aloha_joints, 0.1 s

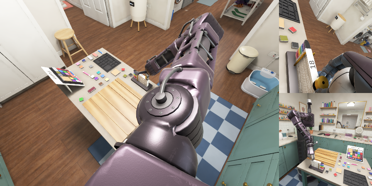R joints 64 94 -119 97 19 -39 123, 268 -568 100, 1 0 -100, 44 -90 0, 18, tips 11 22 105, 20 54 105, 6 53 105, -8 34 52, -18 33 47. Torso joints 817. Base. Head -64 56. Camera 80 -66 706, 24 -50 -83, -90 -44 0
[1.111, 1.644, -2.083, 1.688, 0.335, -0.675, 2.144, 0.23, 0.011, 0.022, 0.105, 0.020, 0.054, 0.105, 0.006, 0.053, 0.105, -0.008, 0.034, 0.052, -0.018, 0.033, 0.047, 0.817, 0.000, 0.000, 0.000, -1.121, 0.976]

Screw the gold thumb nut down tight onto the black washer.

[1.122, 1.538, -2.016, 1.649, 0.678, -1.007, 2.324, 0.04, 0.014, 0.038, 0.101, 0.019, 0.050, 0.105, 0.005, 0.049, 0.104, -0.008, 0.034, 0.051, -0.018, 0.033, 0.045, 0.817, 0.000, 0.000, 0.000, -1.119, 0.976]
